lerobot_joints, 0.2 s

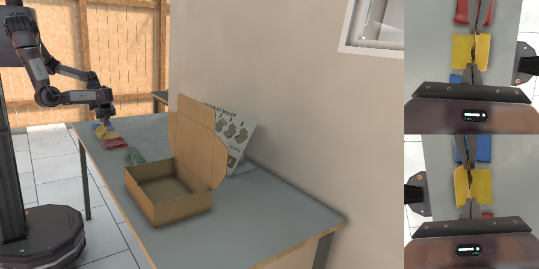R joints 10 13 -23 84 -68 -52 -6, 431 -34 894, 8 39 -92, 99 7 11, 3. L joints 22 33 -50 90 -56 -33 19, 426 58 893, 13 -39 -91, -99 -7 -11, 3. Torso joints 918. Base. Camera 133 -1726 1461, 46 82 -34, 88 -47 6
{"right_j1.pos": 10.2, "right_j2.pos": 12.6, "right_j3.pos": -22.6, "right_j4.pos": 83.6, "right_j5.pos": -67.6, "right_j6.pos": -51.8, "right_j7.pos": -5.6, "right_grip.pos": 2, "left_j1.pos": 22.3, "left_j2.pos": 32.6, "left_j3.pos": -50.0, "left_j4.pos": 90.4, "left_j5.pos": -55.8, "left_j6.pos": -33.1, "left_j7.pos": 18.8, "left_grip.pos": 2, "t1.pos": 918.3, "forward.pos": 0.0, "left.pos": 0.0, "turn_left.pos": 0.0}

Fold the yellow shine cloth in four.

{"right_j1.pos": 17.8, "right_j2.pos": 8.9, "right_j3.pos": -21.3, "right_j4.pos": 71.6, "right_j5.pos": -74.1, "right_j6.pos": -52.3, "right_j7.pos": -2.3, "right_grip.pos": 0, "left_j1.pos": 27.6, "left_j2.pos": 27.6, "left_j3.pos": -49.2, "left_j4.pos": 79.6, "left_j5.pos": -63.6, "left_j6.pos": -29.4, "left_j7.pos": 20.6, "left_grip.pos": 0, "t1.pos": 918.3, "forward.pos": 0.2, "left.pos": 0.0, "turn_left.pos": 0.0}
